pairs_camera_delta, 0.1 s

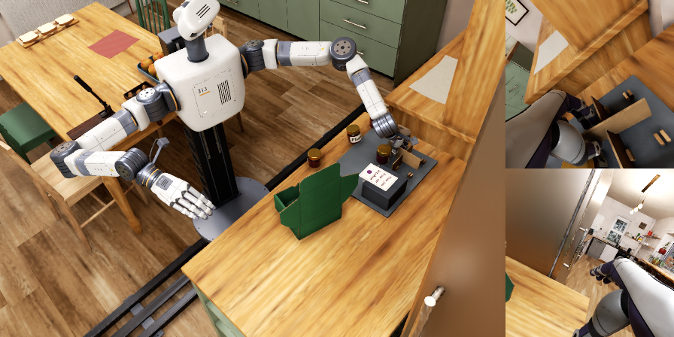R -146 103 1190, 63 61 47, 55 7 -83, 96, tips 15 -12 123, 21 106 124, 4 106 125, -13 107 122, -28 104 102. L 555 -71 1618, 11 66 75, -70 59 -41, 22, tips 15 -28 124, 24 -65 125, 7 -66 125, -10 -40 66, -21 -39 59. Base. Camera 1288, -12 -66 -74

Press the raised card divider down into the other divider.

R: position x=+0 y=+0 z=+0 thumb thumb_x=+0 thumb_y=+0 thumb_z=+0 index index_x=+0 index_y=+0 index_z=+0 ring ring_x=+0 ring_y=+0 ring_z=+0 little little_x=+0 little_y=+0 little_z=+0 | L: position x=-5 y=-26 z=-29 rotation rx=-0.1 ry=+0.0 rz=+0.0 grip=-1 thumb thumb_x=+0 thumb_y=+0 thumb_z=+0 index index_x=+0 index_y=-1 index_z=+0 middle middle_x=+0 middle_y=-1 middle_z=+0 ring ring_x=+0 ring_y=+0 ring_z=+0 little little_x=+0 little_y=+0 little_z=+0 | base forward=+0 left=+0 turn_left=+0.0
